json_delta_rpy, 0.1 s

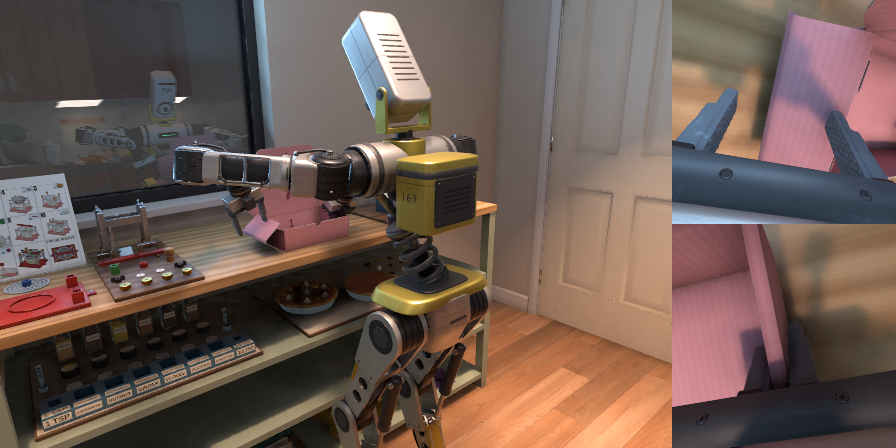R 509 -104 24, 52 0 -85, 0 -100 1, 9. L 498 211 88, 22 -30 -93, 1 -95 31, 81. Base. Camera -765 779 453, 79 -55 -27, -58 -81 -4

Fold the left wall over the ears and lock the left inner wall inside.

{"right": {"grip": 0.07}, "left": {"position": {"x": 0.9, "y": -12.6, "z": -2.6}, "rotation": {"roll": 0.1, "pitch": -0.5, "yaw": 0.0}}}
